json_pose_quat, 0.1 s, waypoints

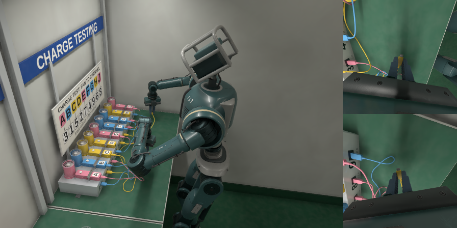R 391 -454 80, 0 -1 -100, -88 -47 1, 11. L 342 9 97, -1 -1 -100, -99 16 1, 11. Base. Camera 111 1105 1068, 8 -84 -53, -99 -13 6
{"right": {"position": [0.391, -0.454, 0.080], "rotation": [0.003, 0.858, -0.514, 0.000], "gripper": 0.011}, "left": {"position": [0.342, 0.009, 0.097], "rotation": [0.007, 0.648, -0.761, 0.001], "gripper": 0.011}, "base": [0.000, 0.000, 0.000]}

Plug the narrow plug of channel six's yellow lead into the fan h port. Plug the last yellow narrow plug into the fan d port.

{"right": {"position": [0.432, -0.421, 0.098], "rotation": [0.003, 0.952, -0.306, 0.001], "gripper": 0.000}, "left": {"position": [0.377, -0.002, 0.116], "rotation": [0.006, 0.797, -0.603, 0.002], "gripper": 0.000}, "base": [0.001, 0.000, 0.000]}
